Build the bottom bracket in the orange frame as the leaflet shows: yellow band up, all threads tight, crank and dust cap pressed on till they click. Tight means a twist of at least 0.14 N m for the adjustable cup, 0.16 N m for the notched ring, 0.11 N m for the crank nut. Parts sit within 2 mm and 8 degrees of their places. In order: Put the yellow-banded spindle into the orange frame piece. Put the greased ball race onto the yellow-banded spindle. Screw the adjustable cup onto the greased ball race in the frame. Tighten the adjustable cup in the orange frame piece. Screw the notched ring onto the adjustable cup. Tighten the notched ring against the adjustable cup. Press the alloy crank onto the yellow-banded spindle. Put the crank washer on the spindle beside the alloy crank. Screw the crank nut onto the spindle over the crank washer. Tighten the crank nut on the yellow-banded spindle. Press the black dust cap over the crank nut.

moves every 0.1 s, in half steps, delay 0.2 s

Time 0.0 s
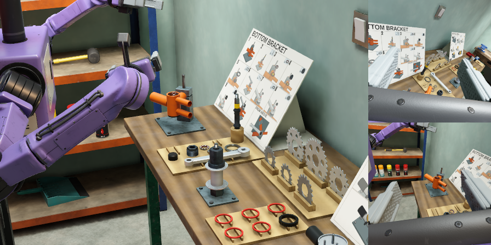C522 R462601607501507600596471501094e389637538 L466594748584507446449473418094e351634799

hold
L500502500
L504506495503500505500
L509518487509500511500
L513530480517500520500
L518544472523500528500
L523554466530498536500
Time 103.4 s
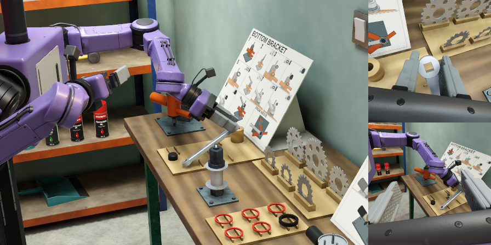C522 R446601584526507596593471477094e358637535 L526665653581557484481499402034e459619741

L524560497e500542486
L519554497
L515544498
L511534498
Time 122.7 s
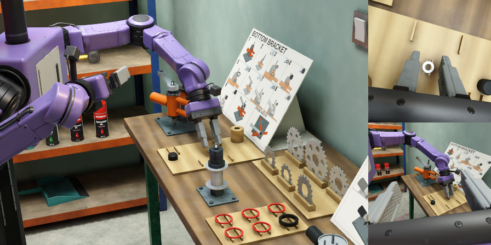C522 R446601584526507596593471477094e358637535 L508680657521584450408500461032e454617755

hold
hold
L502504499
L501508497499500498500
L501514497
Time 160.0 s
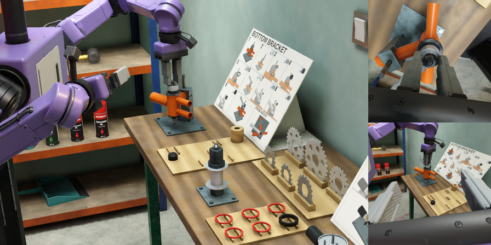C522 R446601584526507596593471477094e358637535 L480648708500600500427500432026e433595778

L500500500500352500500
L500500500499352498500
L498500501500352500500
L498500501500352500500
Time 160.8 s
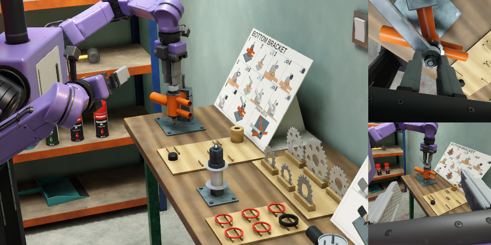C522 R446601584526507596593471477094e358637535 L479648708500600500580500440026e434599778

L500500500500352500500
L500500500500378500500
L500500500500424500500
L500500500500466500474
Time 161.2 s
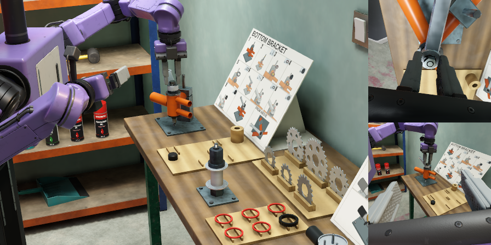C522 R446601584526507596593471477094e358637535 L480648708500600500597500523026e435600778

hold
hold
hold
L500500500500528500500
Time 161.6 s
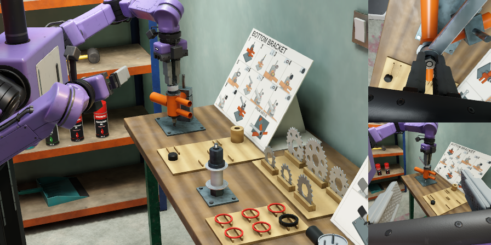C522 R446601584526507596593471477094e358637535 L480648708500600500584500554016e435601778

L500500500500574500500
L500500500500616500500
L498500501500638500500
L497500499501646502500e499492498
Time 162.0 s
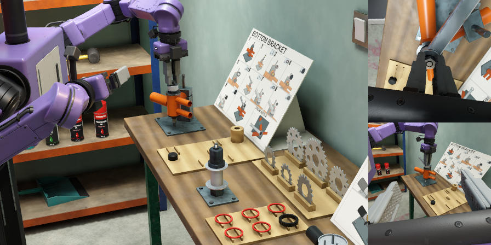C522 R446601584526507596593471477094e358637535 L480648708500600500592500540016e435601778

L497500499501648502500
L497500499501648502500
L497500499501648502500
L498500501501648502500
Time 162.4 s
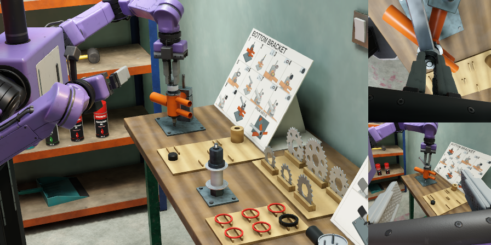C522 R447601584526507596593471477094e358637535 L480648708500600500591500459016e434599778

L497500502501648502500
L497500502501648502500
L497500502501648502500
L497500502501648502500
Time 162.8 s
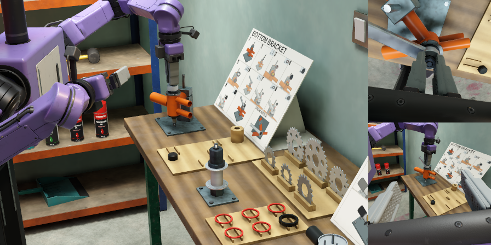C522 R447601584526507596593471477094e358637535 L480648708501600500527500404016e434597778

L497500502501648502500
L497500502501648502500e499496498
L497500502501648502500
L498500504501648502500
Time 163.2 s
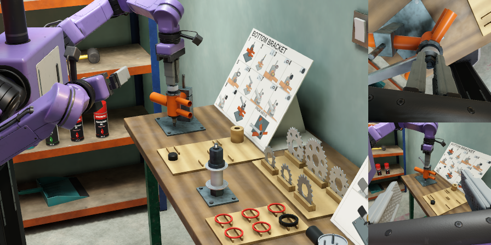C522 R447601584526507596593471477094e358637535 L480648707501600500444500417016e433595778

L498500504501648502500
L498500504501648502500
L498500504501648502500
L498500504501648502500
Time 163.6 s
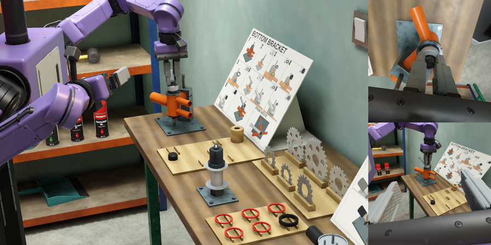C522 R447601584526507596593471477094e359637535 L480648707501600500401501490016e433594778

L498500504501648502500
L499500503501648502500
L499500503503648501500
L499500503503622501500
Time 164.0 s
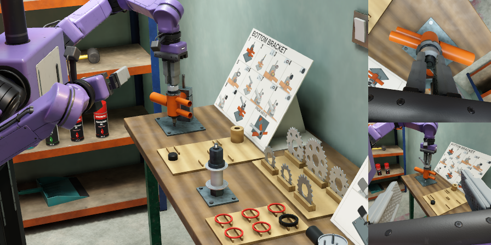C522 R446601584526507596593471477094e359637535 L480648707500600499428501570016e432592777

L499500503503576501500
hold
hold
hold
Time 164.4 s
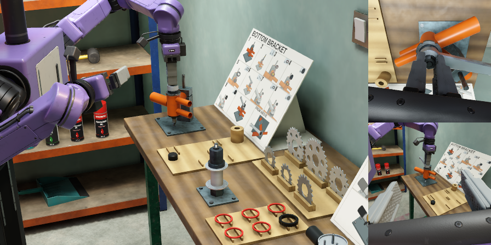C522 R446601584526507596593471477094e359637535 L480648708500600500493500600016e432591777

hold
L499500503500500500510
hold
hold
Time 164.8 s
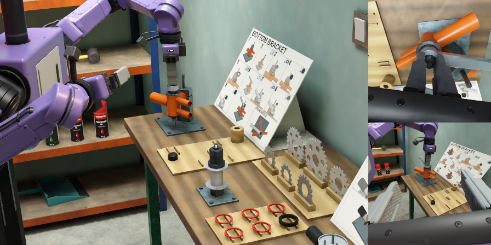C522 R446601584526507596593471477094e359637535 L480648708500600500497500600016e432591777

L500500500
L499500498500492500500
L499500498500452500500e506510501
L500500500500406500500
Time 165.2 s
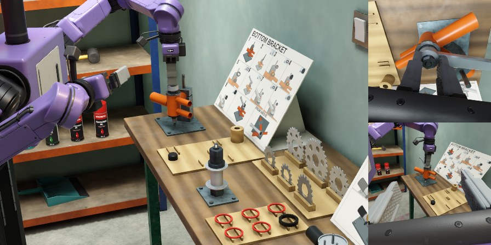C522 R446601584526507596593471477094e359637535 L479648708500600500497500600026e431591777

L500500500500370500500
L501500502500356500500
L500500500500352500500
L500500500500352500500
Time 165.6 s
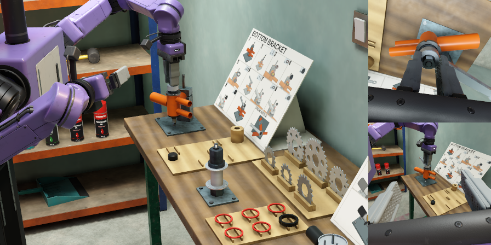C522 R446601584526507596593471477094e358637535 L479648708500600500437500578026e432592777

L500500500500352500500
L500498500500352500500
L500500500500352500500
L500500500500352500500
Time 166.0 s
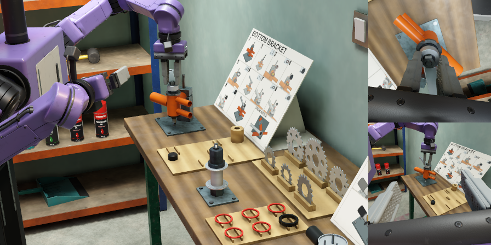C522 R446601584526507596593471477094e358637535 L479648708500600500401500513026e433593777

L500500500500352500500e505518504
L500500500502352499500
L500500500502352499500
L500500500502352499500
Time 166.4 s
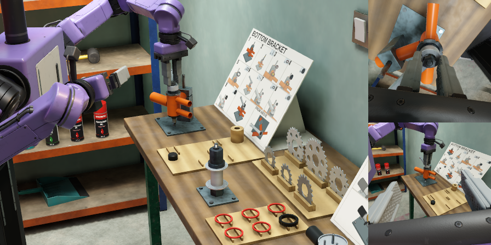C522 R446601584526507596593471477094e358637535 L479648708500600500434500424026e433595778

L498500501500352500500
L500500500499352498500
L500500500499352498500
L500500500500352500500
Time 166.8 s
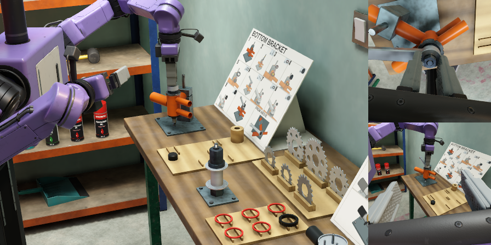C522 R446601584526507596593471477094e358637535 L479648708500600500505500400026e434597778

L500500500500352500500
L500500500500352500500
L500500500500352500500
L500500500500352500500
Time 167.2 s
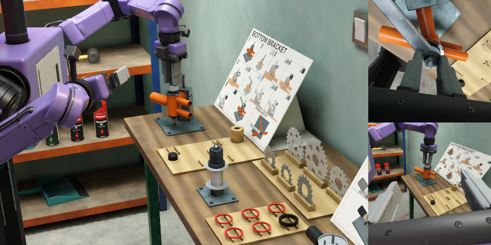C522 R446601584526507596593471477094e358637535 L480648708500600500580500440026e434598778

L498500501500352500500e506518501
L498500501500360500500
L500500500500402500500
L500500500500448500474
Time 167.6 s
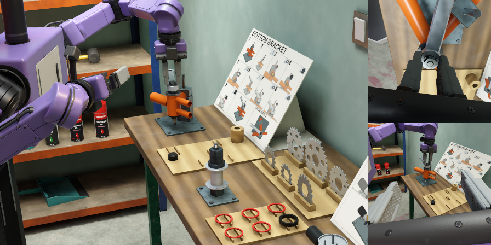C522 R446601584526507596593471477094e358637535 L479648708500600500598500522026e435600778

hold
hold
hold
L500500500500508500500
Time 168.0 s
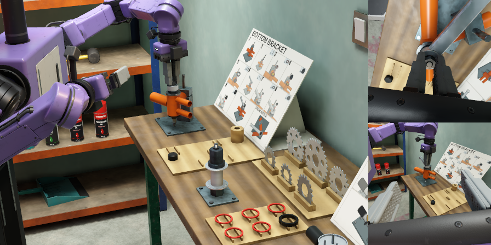C522 R446601584526507596593471477094e358637535 L480648708500600500585500552016e435602779

L500500500501548502500
L500500500501594502500
L500500500500630500500
L498500501500642500500
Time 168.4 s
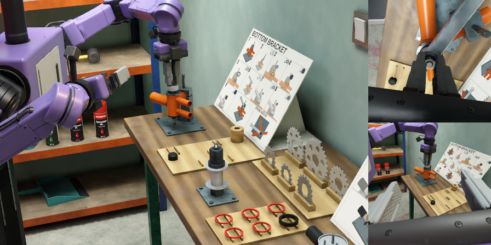C522 R446601584526507596593471477094e358637535 L480648708500600500595500531016e435601778

L497500499500646500500
L497500499501648502500
L497500499501648502500
L497500499501648502500
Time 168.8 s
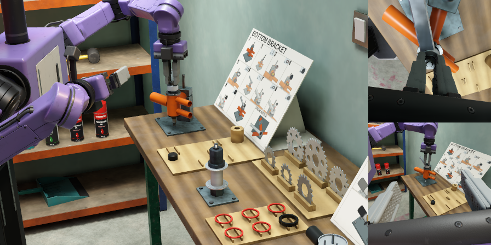C522 R447601584526507596593471477094e358637535 L480648708501600500591499459016e434599778

L497500502501648502500
L497500502501648502500
L497500502501648502500e499494498
L497500502501648502500
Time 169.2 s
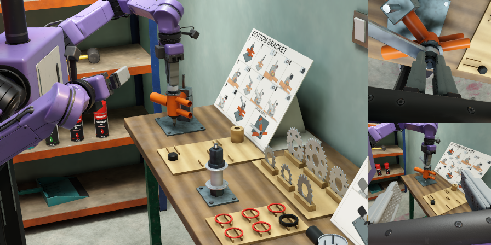C522 R447601584526507596593471477094e358637535 L480648707501600500527500404016e434597778

L497500502501648502500
L497500502501648502500
L497500502501648502500
L498500504501648502500
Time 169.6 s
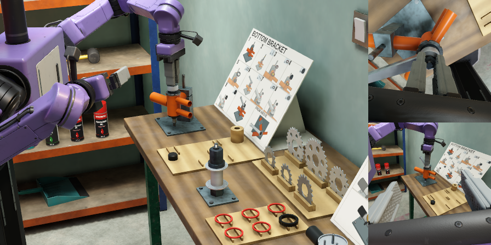C522 R447601584526507596593471477094e358637535 L480648707501600500444500417016e433596778

L498500504501648502500
L498500504501648502500
L498500504501648502500
L498500504501642502500e499496498
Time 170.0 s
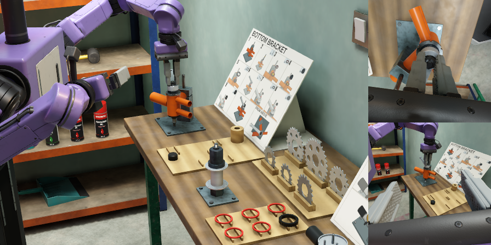C522 R447601584526507596593471477094e358637535 L480648707500600500401500490016e433594777

L498500504501616502500
L498500504501588502500
L499500503501566502500
L499500503500556500500
